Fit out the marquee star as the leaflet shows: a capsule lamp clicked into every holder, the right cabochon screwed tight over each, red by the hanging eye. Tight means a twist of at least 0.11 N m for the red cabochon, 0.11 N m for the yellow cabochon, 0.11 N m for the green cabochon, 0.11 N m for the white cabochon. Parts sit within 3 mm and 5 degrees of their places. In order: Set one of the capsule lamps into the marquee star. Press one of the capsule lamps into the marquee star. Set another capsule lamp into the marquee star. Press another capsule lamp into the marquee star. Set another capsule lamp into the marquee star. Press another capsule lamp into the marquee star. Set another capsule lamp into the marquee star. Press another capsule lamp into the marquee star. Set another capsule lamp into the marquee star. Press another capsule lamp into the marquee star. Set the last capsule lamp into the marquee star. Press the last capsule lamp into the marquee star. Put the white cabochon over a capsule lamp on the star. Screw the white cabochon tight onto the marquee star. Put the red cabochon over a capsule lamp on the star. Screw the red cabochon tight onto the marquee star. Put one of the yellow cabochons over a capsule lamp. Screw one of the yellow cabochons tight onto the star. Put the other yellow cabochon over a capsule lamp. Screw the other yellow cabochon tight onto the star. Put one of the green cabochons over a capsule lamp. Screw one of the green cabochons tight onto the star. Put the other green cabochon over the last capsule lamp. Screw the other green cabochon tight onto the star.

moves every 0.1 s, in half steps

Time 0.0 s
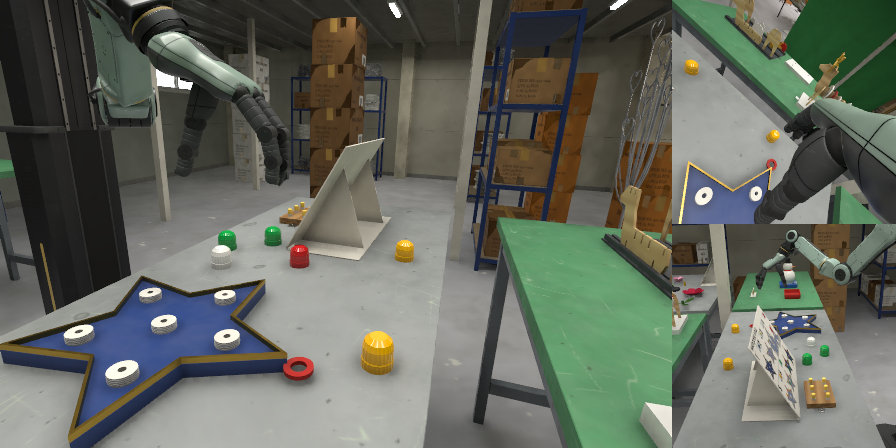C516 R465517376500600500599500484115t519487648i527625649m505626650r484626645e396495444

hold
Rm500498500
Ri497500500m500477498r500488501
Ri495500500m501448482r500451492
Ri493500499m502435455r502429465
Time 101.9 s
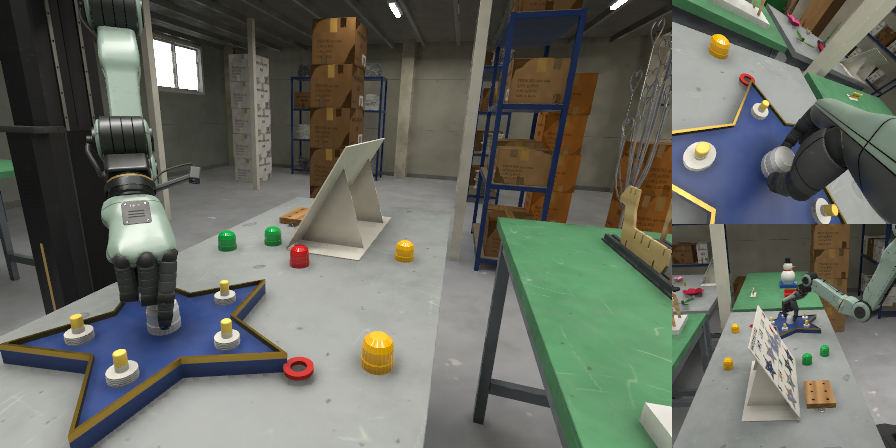C516 R439568370500600500543500410023t519527649i520584650m508554575r487552567e382535468

R499500502499566502500
R499500502499566502500
R499500502499568502500
R500500500499570502500
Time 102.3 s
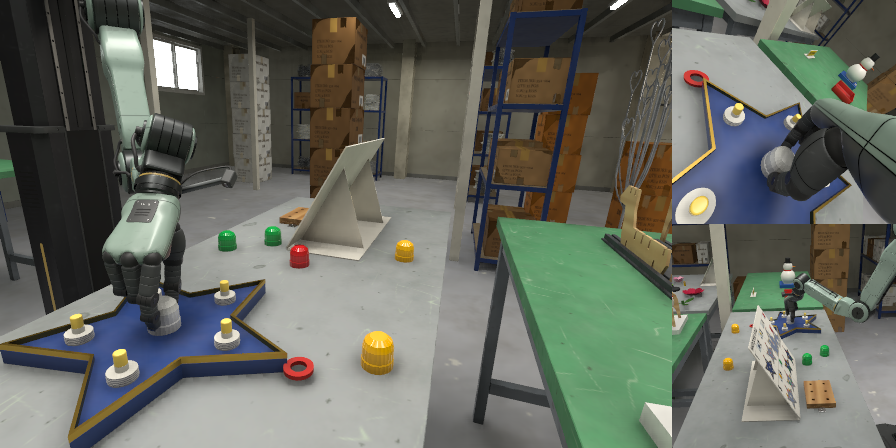C516 R439568370500600500493500400023t520527649i520584650m508554575r487552567e388534468

R500500500501572503500
R499500502501576503500
R500500500501578503500
R502500501501580503500
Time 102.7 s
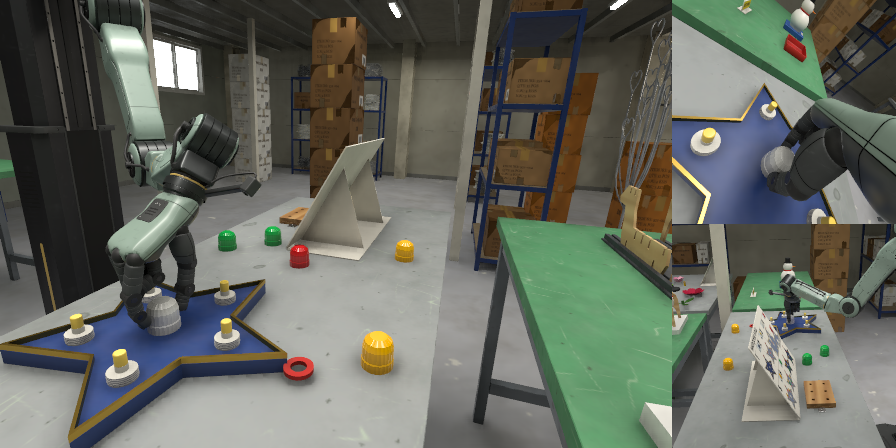C516 R439568370500600500439500420023t520527649i520583650m508554575r487552567e399527461

R501500503499576502500
R499500502502574501500
R500498500502564501500t501507498i501492498
R500498500502538501500t500502500i500498500
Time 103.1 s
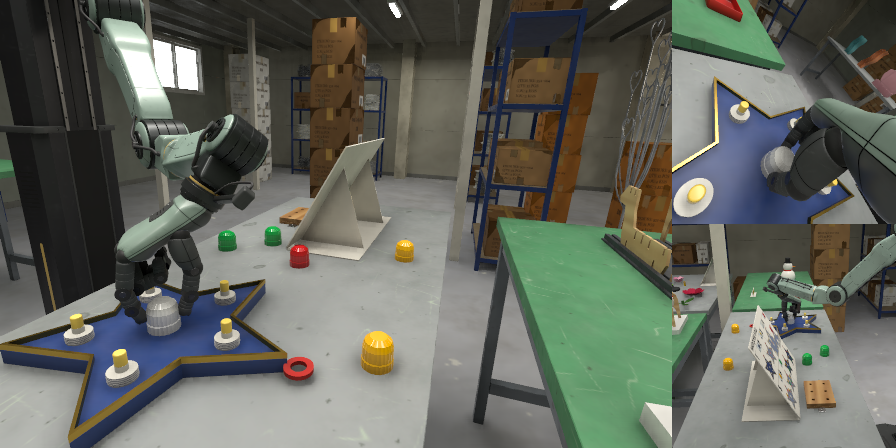C516 R439568370500600500406500465023t520527649i520583650m508554575r487552567e410515450

R500498500502510501500t500499500i500501500
R500498500500486500500
R501500503500466500500i500501500
R502500501500444500500t500499500i500501500
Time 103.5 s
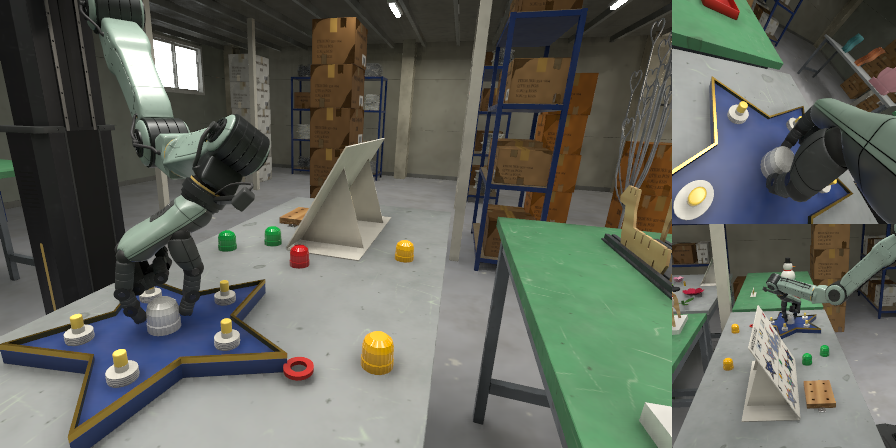C516 R439568370500600501409500458026t520525649i519586650m508554575r487552567e409517452

R500500500500428500500t500496500i500503500
R500500500500422500500t500493500i500507500m500499505r500498504
R500500500499422497500t500495500m500498509r500497508
R500500500499422497500t500498500i500503500m500499510r500497508
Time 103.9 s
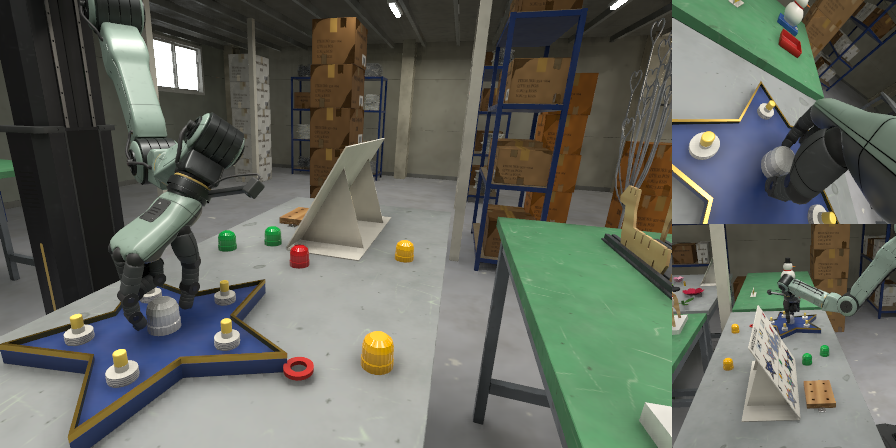C516 R439568370500600501447501415034t520520649i519592651m508553580r487550571e398528462

R498500499498426499500m499500508r500498507
R500500500498430499500m499500505r500499505
R500500500499432497500m500500503
R498500499501432498500m500500502r500500502
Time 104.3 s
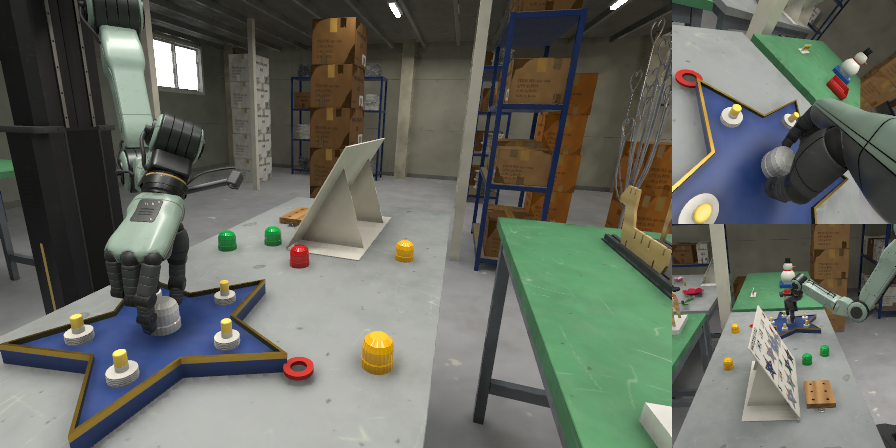C516 R439568370499600500500500400033t520520649i519592651m508552588r487548579e388534468

R498502499501434498500
R500500500501434498500
R500500500501434498500
R500500500502434496500
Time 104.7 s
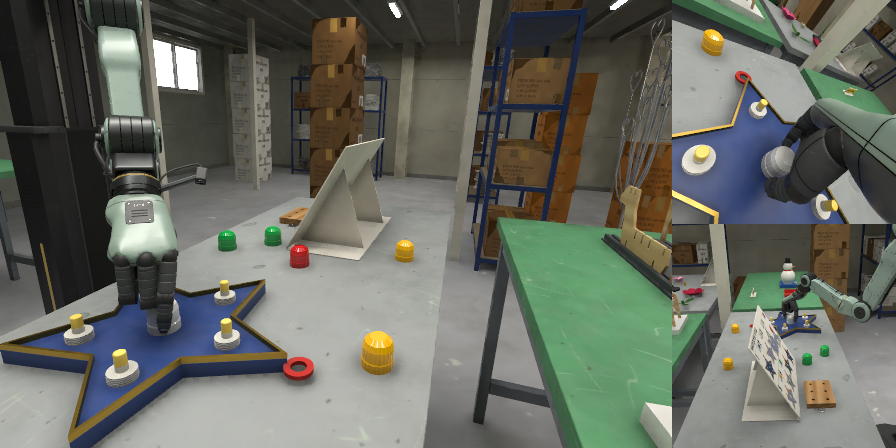C516 R439568370498600500549501413033t520520649i519592651m508552589r487548579e382535467

R500502500502434496500
R500500500501432498500
R501498498501432498500
R499500497503430499500
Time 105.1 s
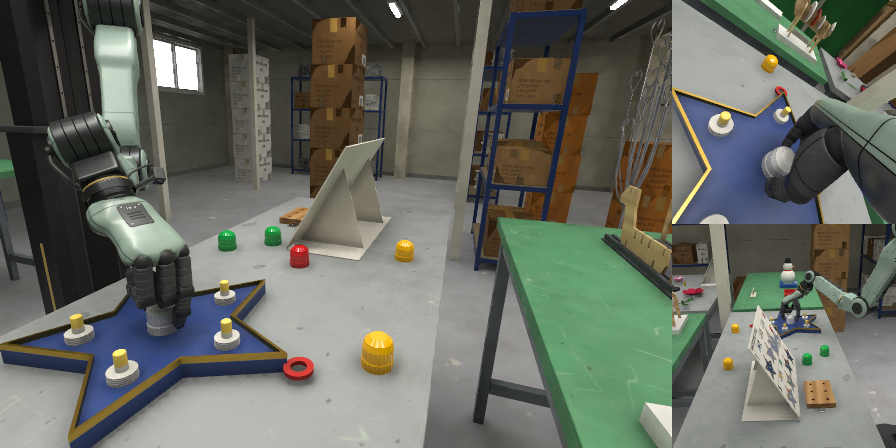C516 R439568370499600499586500449033t520520649i519592651m508552589r487548579e381532459

R498500499503428499500
R500498500503426499500
R500498500503422499500
R500498500503422499500t500502500i500496500
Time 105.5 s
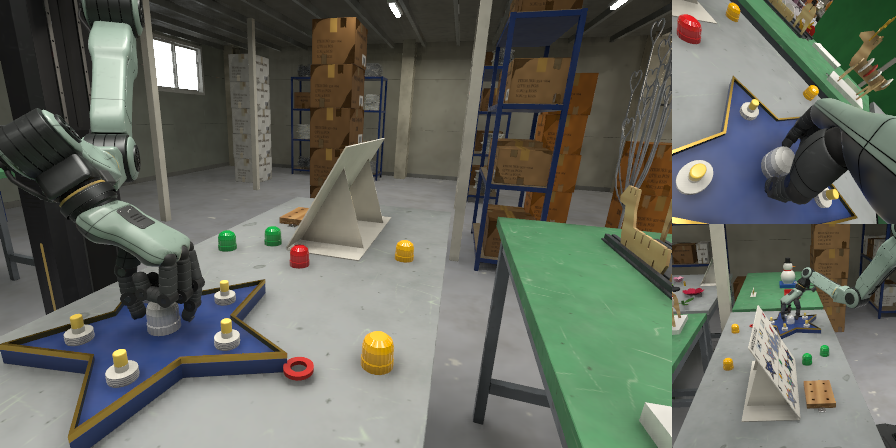C516 R439568370499600499600501505033t520520649i519592651m508552589r487548579e383523445

R500498500503428499500t499505500i500493500
R500498500502434501500
R500498500502438501500t499505500i500493500
R499496502502454501500t500505500i500492500
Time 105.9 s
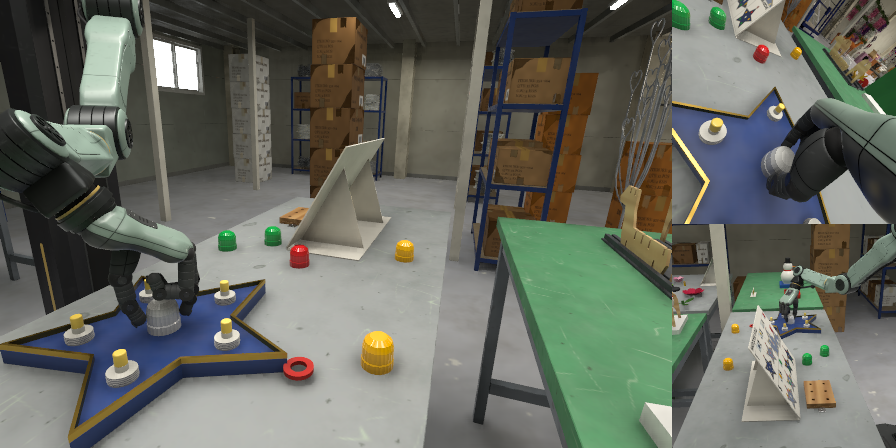C516 R439568370500600499584500554026t519524649i520586651m508552589r487548579e388508431

R499496502502472501500t500500499i500497499
R500498500502488501500t501504499i501493498
Rt501509498i502490497m500500496r500500497
R498498499500500500500t501512498i502487497r500500496
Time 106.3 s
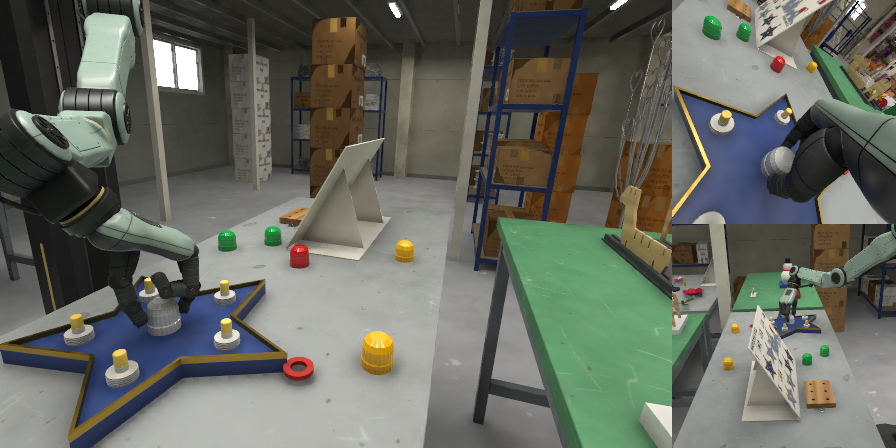C516 R439568370500600501576500565024t519525648i520584650m508553589r487548579e391503427

hold
R499498502m500500496r500500496
Rm500500496
Rr500500497
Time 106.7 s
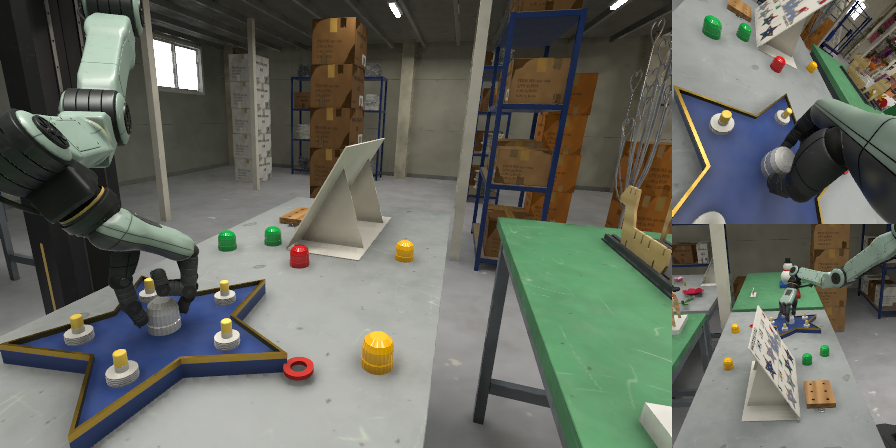C516 R439568370500600500576500565023t519526648i520583650m508553583r487548574e391503427

Rm500500496r500501497
hold
Rm500500496r500501497
hold
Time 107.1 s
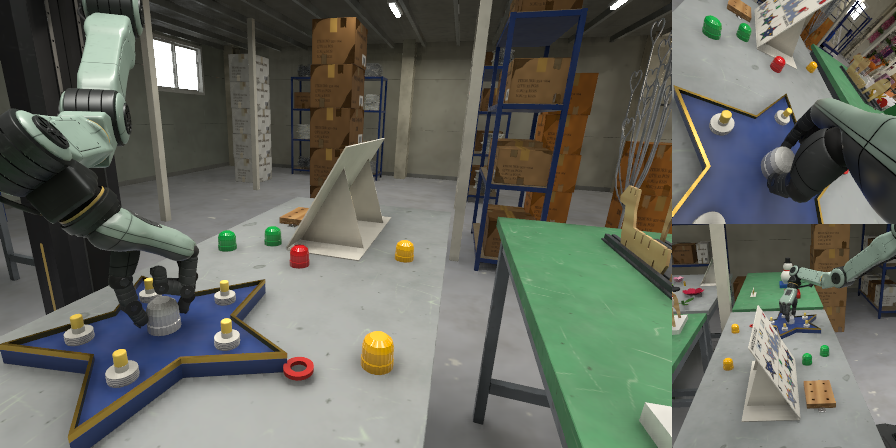C516 R439568370500600500576500565023t519526648i520583650m508553579r487549571e391503427

Rm500501497r500501497
hold
hold
R497498501500524500500r500502499
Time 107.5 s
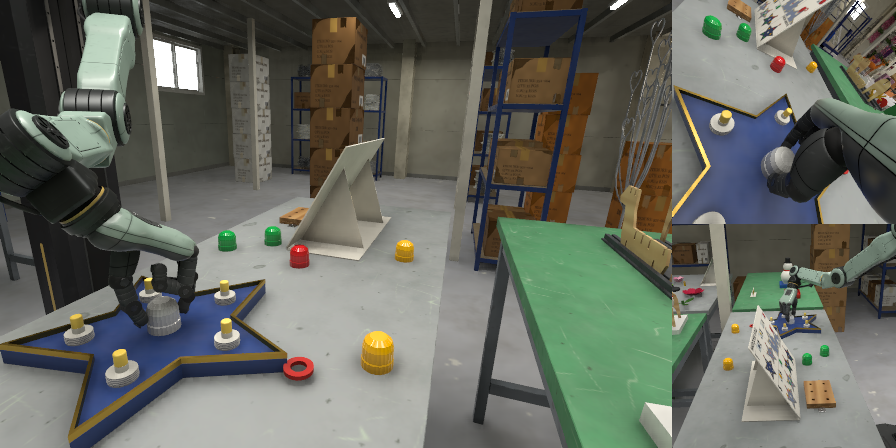C516 R439568370500600500576500565023t519526648i520583650m508554576r487550568e391503427

R497498501500548500500
R497496501500556500500
R498498499500562500500
R498498499498570499500
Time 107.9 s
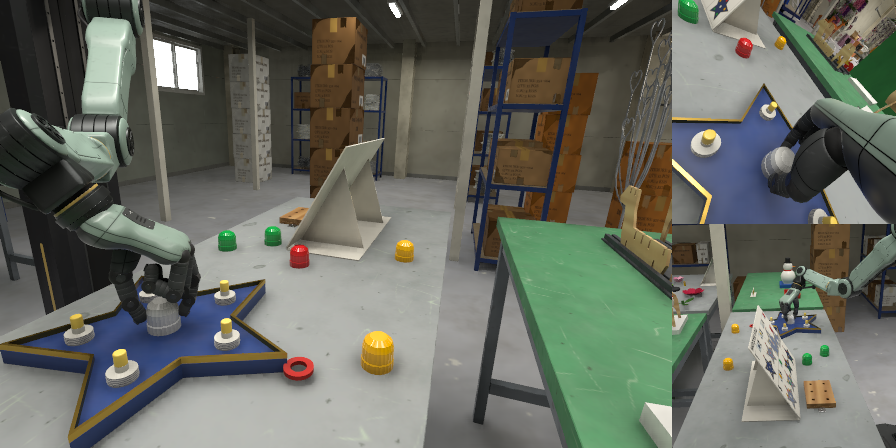C516 R439568370499600501596500529023t519526648i520583650m508554576r487552567e385516438

R497498501498576499500
R497498501498578499500
R499498502500578500500
R499498502500576500500
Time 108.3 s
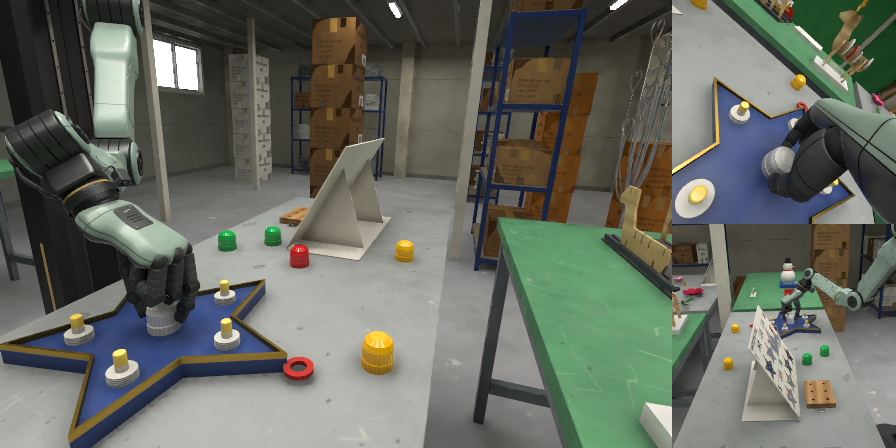C516 R439568370500600501596501471023t518527648i520584650m508554576r487552567e381528453

R497498501497572501500
R497498501497570501500
R499498502497570501500
R499498502499568502500
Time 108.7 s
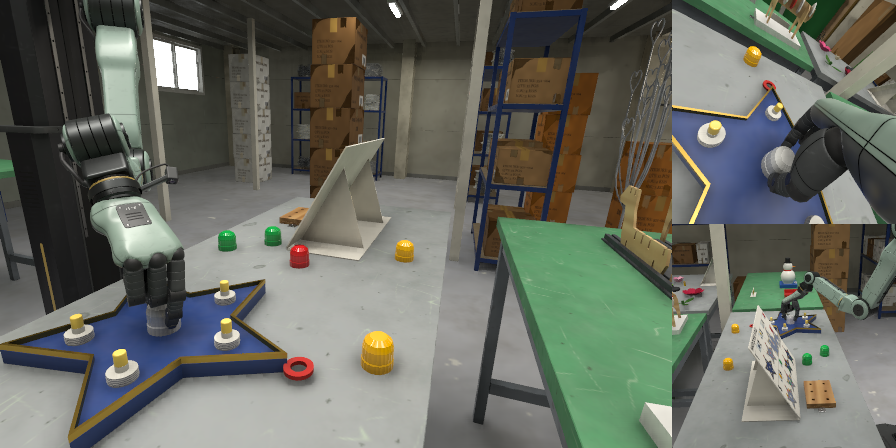C516 R439568370500600501566501425023t519527648i520584650m508554576r487552567e381534465

R499498502499566502500
R499498502497566501500
R499498502497568501500
R499498502499568502500
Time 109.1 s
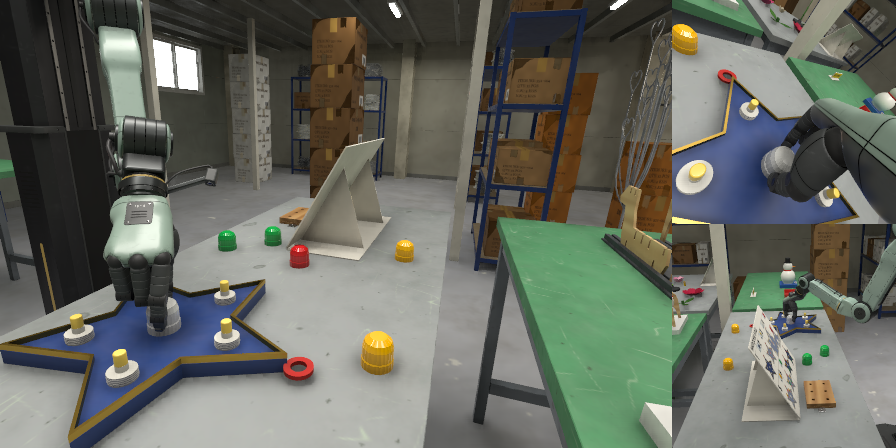C516 R439568370500600500521500402023t519527648i520584650m508554576r487552567e385535469

R499498502499568502500
R499498502499570502500
R499498502499572502500t503509498
R499498502501564503500
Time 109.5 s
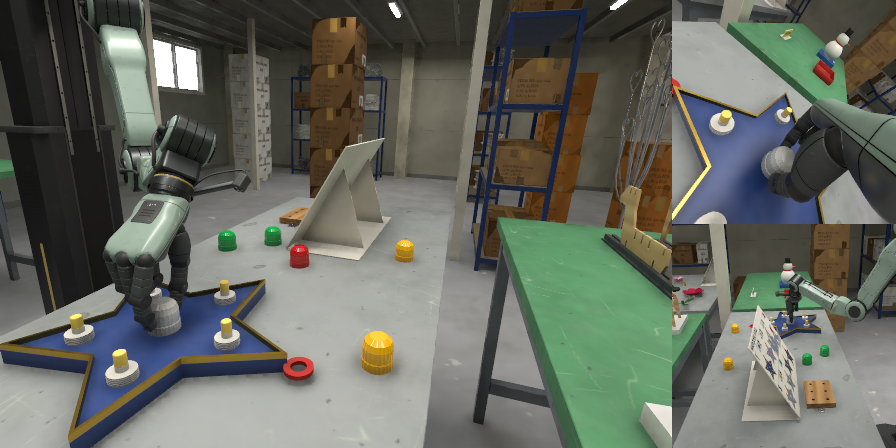C516 R439568370501600500469500405023t518527648i521584650m508554576r487552567e392532466

R499498502501554503500
R497498503501538503500
hold
Rt505510499
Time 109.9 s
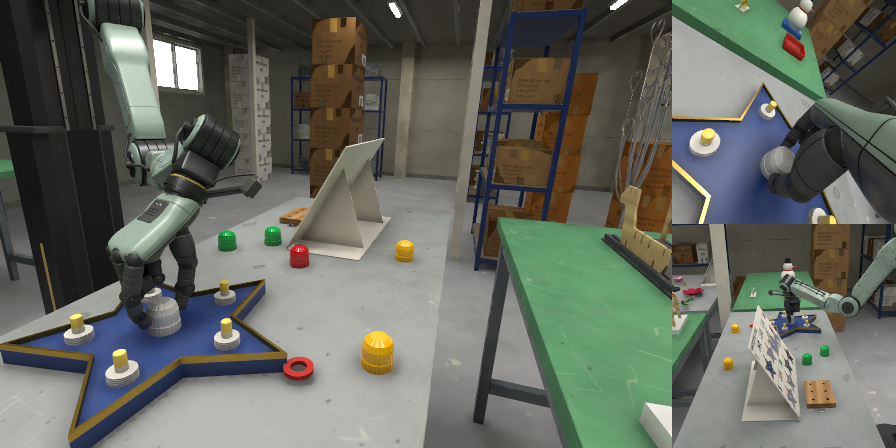C516 R439568370500600500444500417023t518527648i521583650m508554576r487552567e398528462

hold
hold
R501498503500510500500
R502498501500522500500
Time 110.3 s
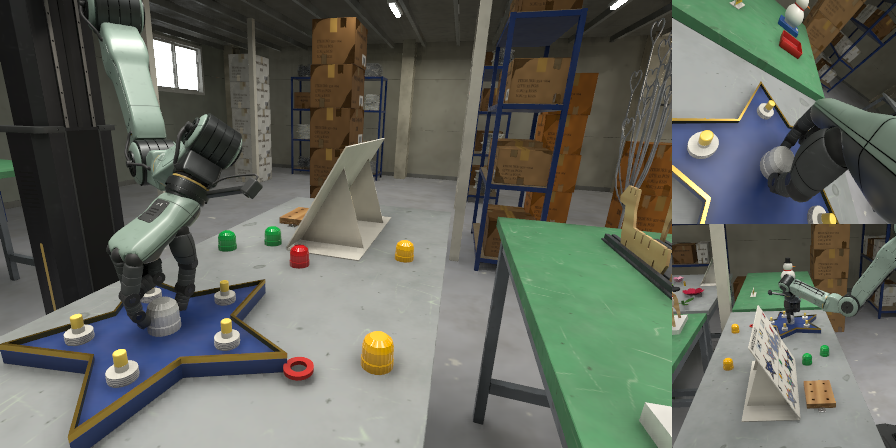C516 R439568370500600500440500420023t519527648i521583650m508554576r487552567e399527462

R502498501500526500500
R499498502500524500500
R499498502500516500500
hold
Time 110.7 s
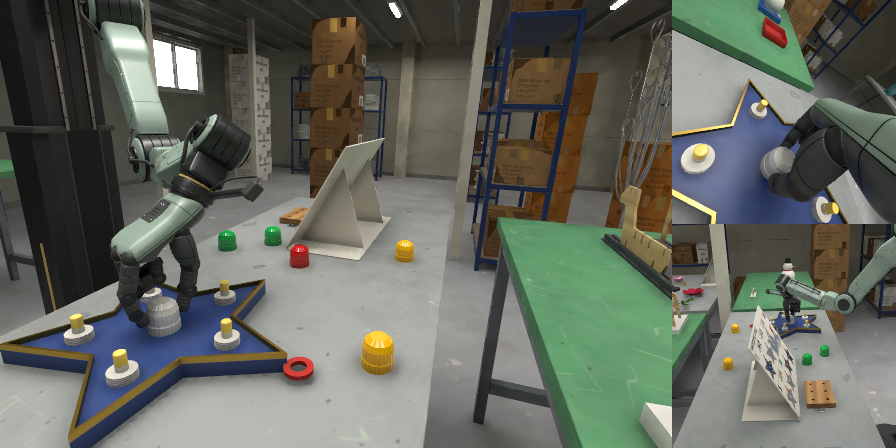C516 R439568370500600500430500429023t518527648i521583650m508554576r487552567e402525459

hold
Rt505507499i500492499
R501494503t501502500i500498500
R501478503t500499500i500501500
R503462503
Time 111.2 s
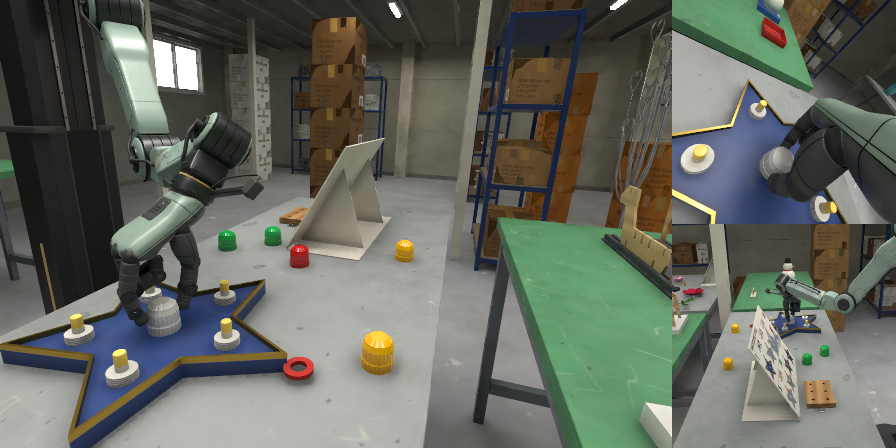C516 R439566370500600500429500429025t518526649i521585651m508554576r487552567e402525459

R511448515500494500500t499499500
R520444534500484500500t500498500i500500499
R534460560500470500500t500496500i499504500m500499505r500498504
R545480579502458501500t501493500i499508500m500498508r500497507
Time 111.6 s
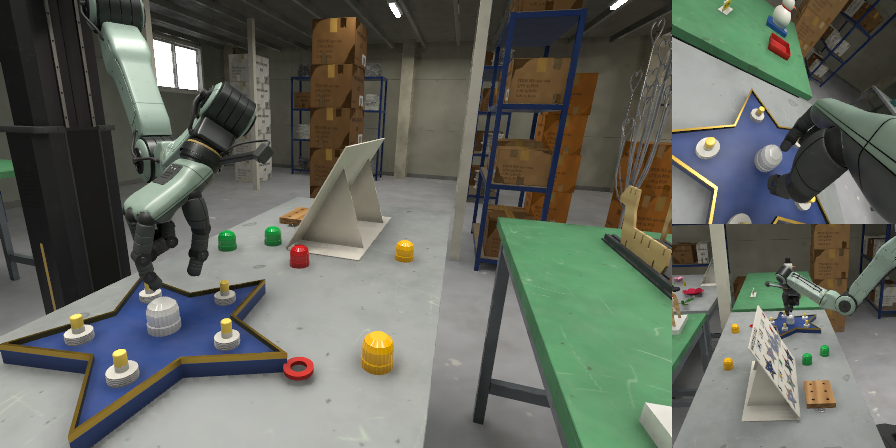C516 R443555378500600500439500421027t518524649i521586650m508553577r487552568e402527463

R549494585502452501500t501492500i499509500m500499510r500497509
R548498583500448500500m500500508r500498508
R546500578500446500500t501497500i500504500m500501506
R543500574502446501500r500500503
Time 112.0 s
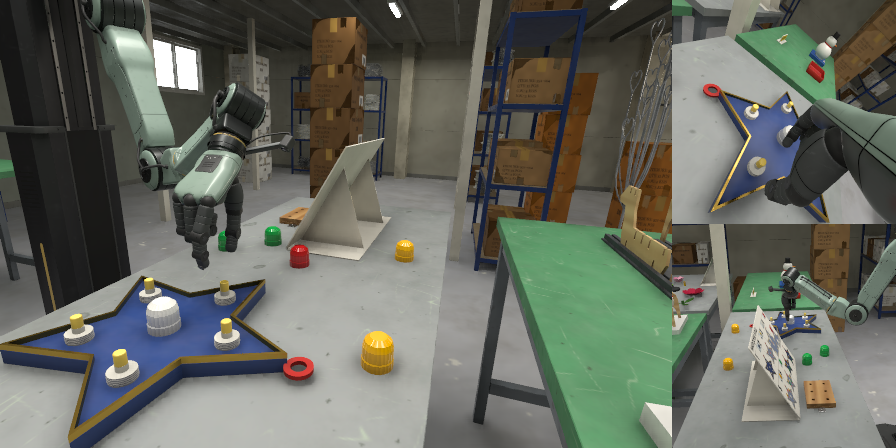C516 R454554397500600499474499403038t519517649i520595650m508552588r487548578e397534476

R540500571503446499500
R541502569501446498500r500500501
R541502569501446498500
R541500569503446499500
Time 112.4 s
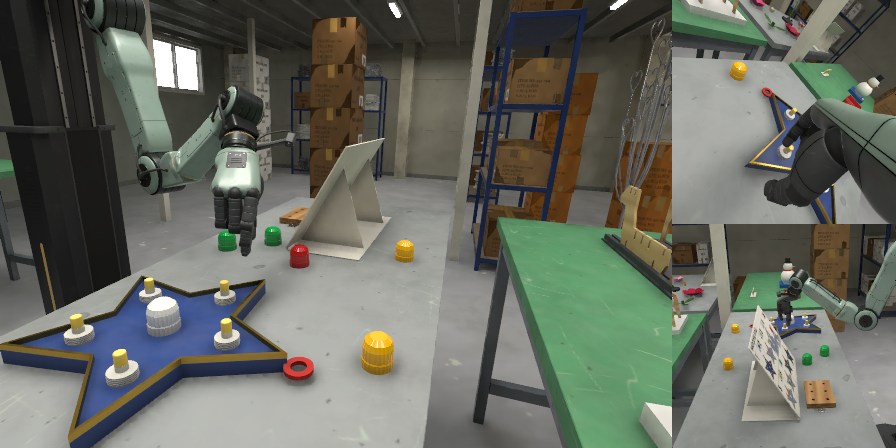C516 R463554412500600499516500401039t520516649i520596650m508553589r487548579e391537485

R542502572503446499500
R544502572501446498500
R546504578501446498500
R548508583503446499500
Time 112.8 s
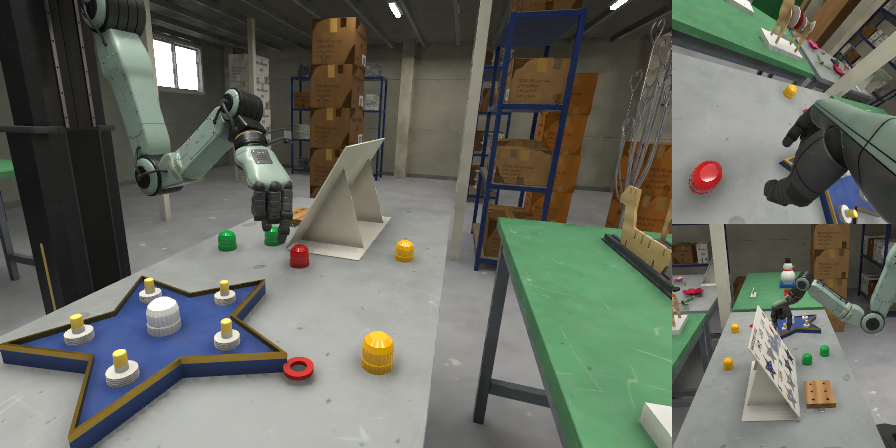C516 R472555429500600499555500416039t520516649i520596650m508553589r487548579e387539490

R547514580503452499500
R544520572503462499500
R530526552503474499500
R516526528503484499500
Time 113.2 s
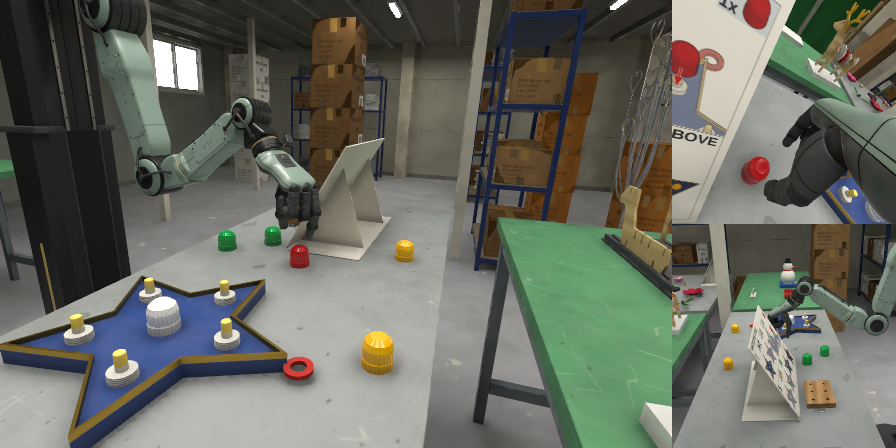C516 R481558445499600500577500436039t520516649i520596650m508553589r487548579e386540493

R508516512501492498500
R501506503
hold
hold
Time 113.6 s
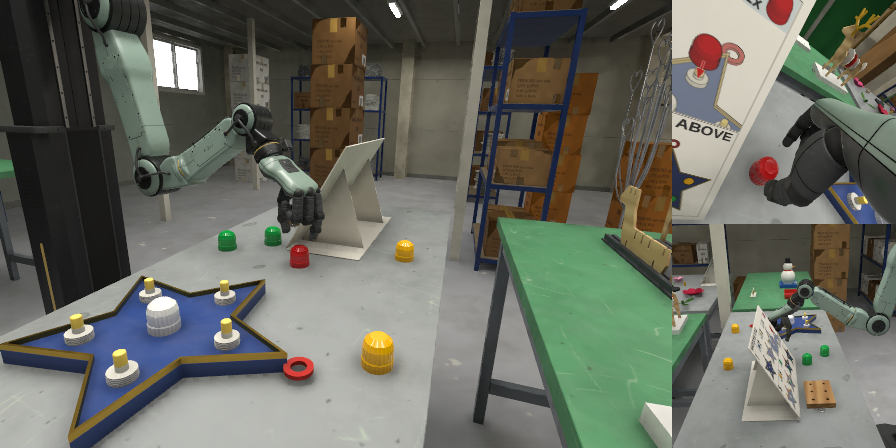C516 R482561446500600500579500439039t520516649i520596650m508553589r487548579e385540494

hold
hold
R501502498
hold
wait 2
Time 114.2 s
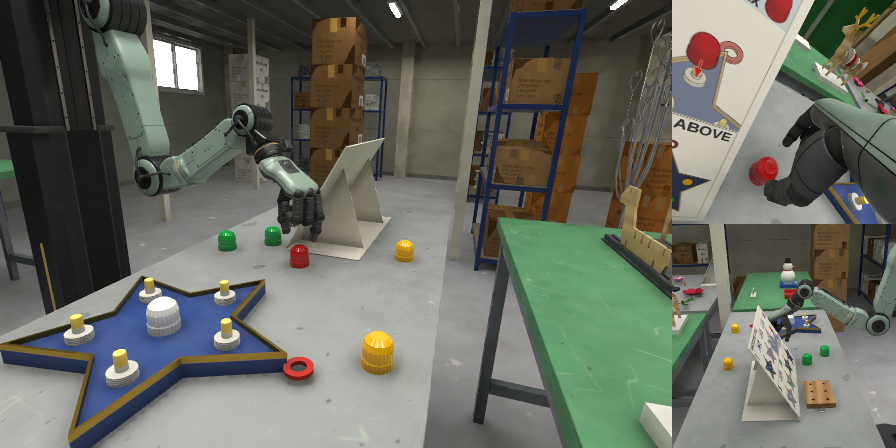C516 R482561446500600500579500439039t520516649i520596650m508553589r487548579e385540493

R500522500
R502544501t500505500i500496500m500500499
R502552501t500502500i500499500m500500501
R499546502t500504500i500496500
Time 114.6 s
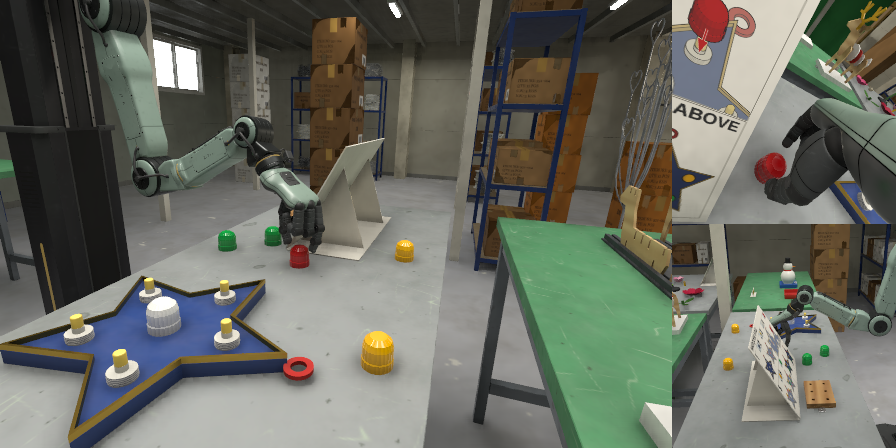C516 R482569446500600500579500439035t520519649i520593650m508553589r487548579e382541495

R499532502t500504500i500495500m500500501
R500516500
Rt500504500i500495500
R500502500t500504500i500495500
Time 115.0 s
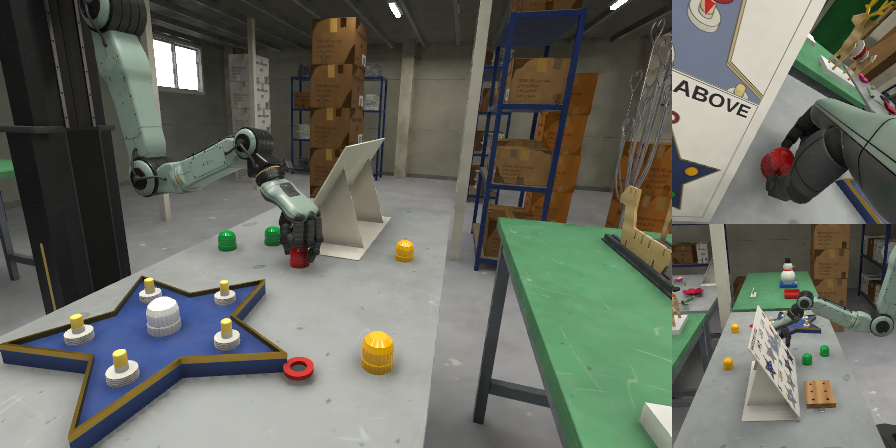C516 R482573446500600500579500439029t519523649i520589650m508553590r487548579e381541495

hold
Rt500504500i500495500
Rt500499500i500495500
Rt500502499i500497499m500500499
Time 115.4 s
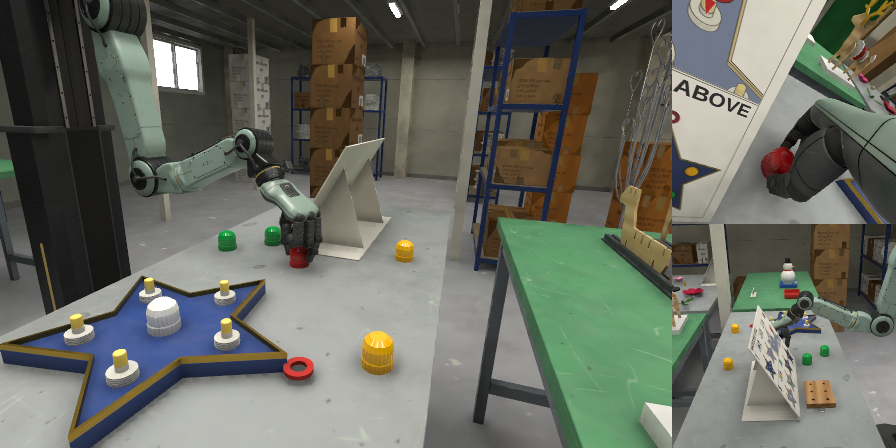C516 R482573446500600500579500439025t519524649i520584650m508553590r487548579e381541495

R500496500t501507499i501494499m500500497r500501498
R500482500t501513498i501491498m500499496r500500496
R500464500m500500496
R498450499500492500500t500512498i501489498m500500496r500500497
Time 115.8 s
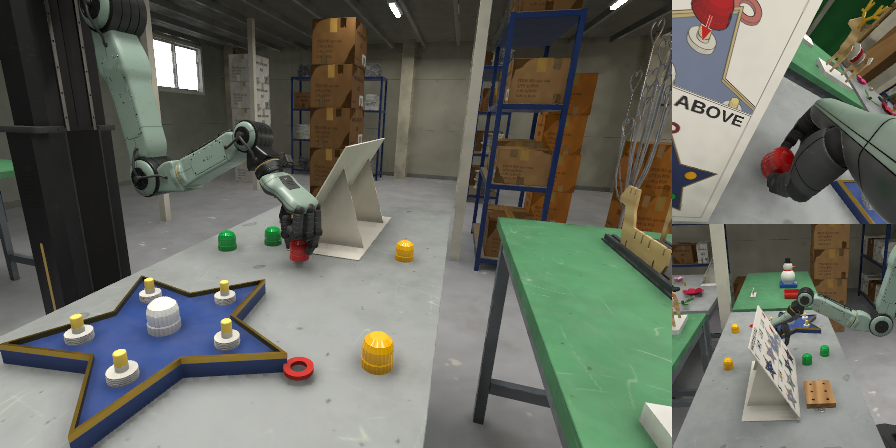C516 R482568446500600500579500439023t520527648i520584650m508552586r487548576e382541495

R501440498500484500500i501488498m500500496r500500497
R503444499502476501500m500500496r500500497
R500456500502468501500t501511498m500500496r500500497
R500462500500468500500m500500496r500501497
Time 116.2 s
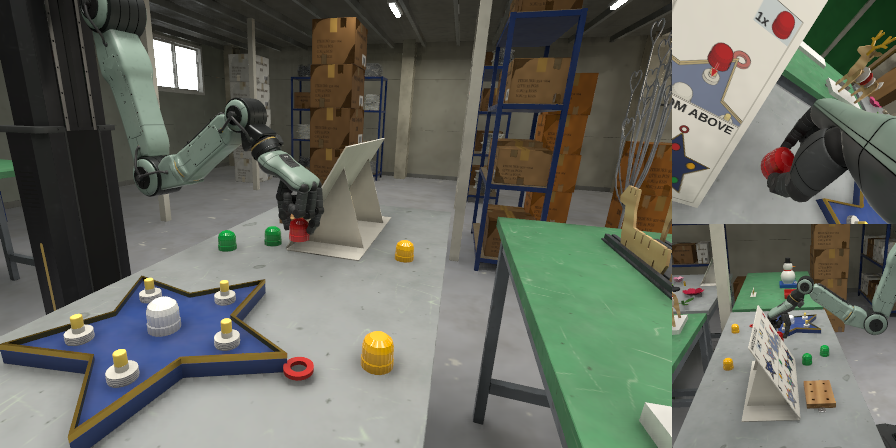C516 R482557446500600500590500457023t519527648i520584650m508553580r487549572e386540492

R500464500500470500500
R500470500502476501500m500500497r500501497
R500476500502484501500
R500486500m500501498r500501498
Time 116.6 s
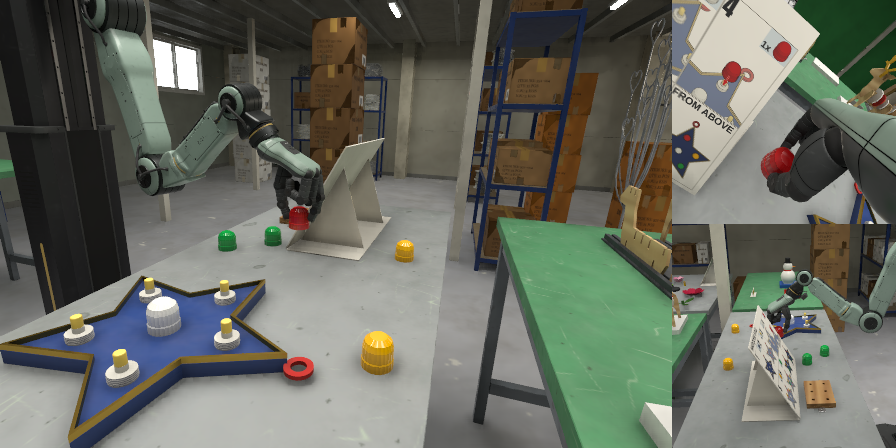C516 R482550446500600500596500471023t520527649i520584650m508553577r487550569e389539488

R500496500500498500500
R500500500m500501499r500502499
hold
hold
B501500496
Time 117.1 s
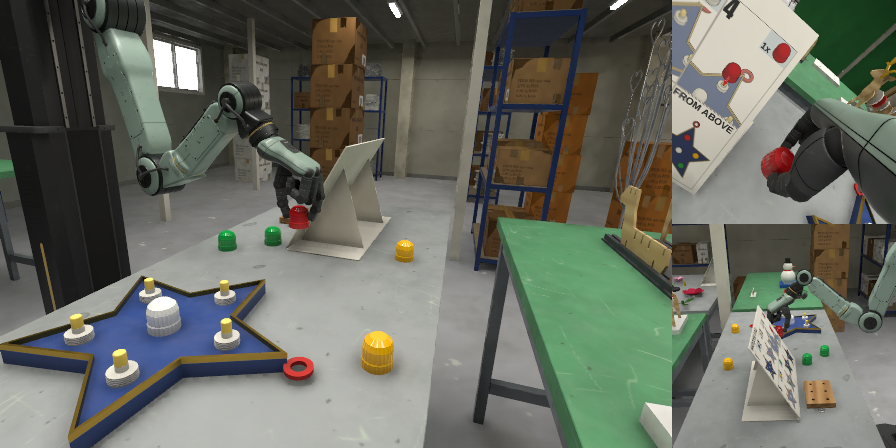C516 R482550446500600500596500472023t520527649i520584650m508554576r487552568e389538488

B502500489
B503500481
B505500474
R499500497 B506500467
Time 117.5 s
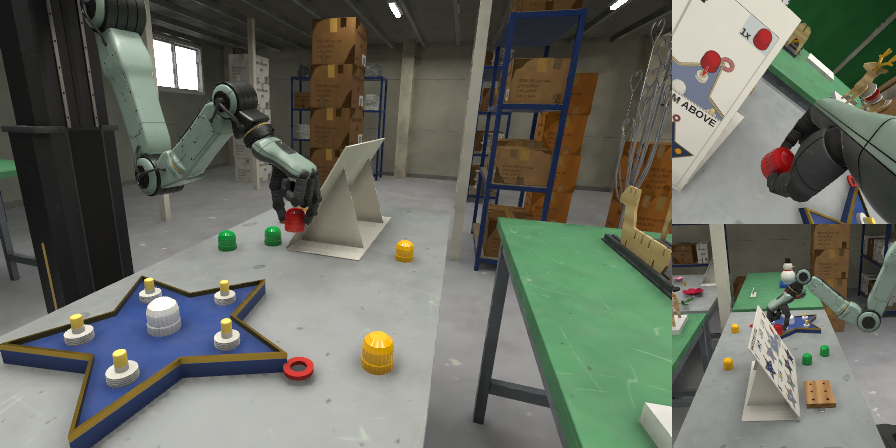C516 R480550439500600500594500467023t520527649i520584650m508554576r487552568e390538485

B507500460
B508500454
B510500449
B510499445
